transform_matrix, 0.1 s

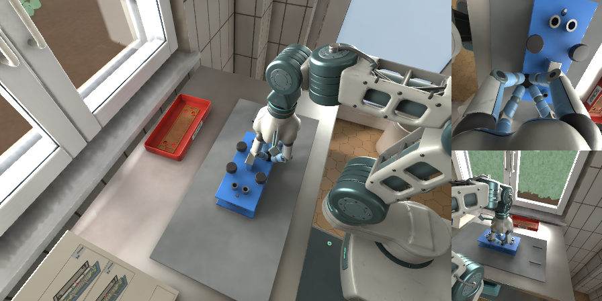R 452 -15 1028, 1 0 -100, 85 -52 1, 18, tips 0 -19 158, 19 0 157, 0 18 157, -18 0 158. Base. Camera 380 379 1570, 27 -52 -81, -89 -45 -2
matrix: 0.519 0.855 0.008 0.452 0.855 -0.519 0.002 -0.015 0.006 0.006 -1.000 1.028; gripper: 0.018; thumb: 0.000 -0.019 0.158; index: 0.019 0.000 0.157; middle: 0.000 0.018 0.157; ring: -0.018 0.000 0.158
base: 0.000 0.000 0.000

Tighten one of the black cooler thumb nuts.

matrix: 0.881 0.473 0.001 0.452 0.473 -0.881 0.002 -0.015 0.002 -0.002 -1.000 1.020; gripper: 0.020; thumb: 0.000 -0.019 0.157; index: 0.020 0.000 0.158; middle: 0.000 0.021 0.159; ring: -0.020 0.000 0.158
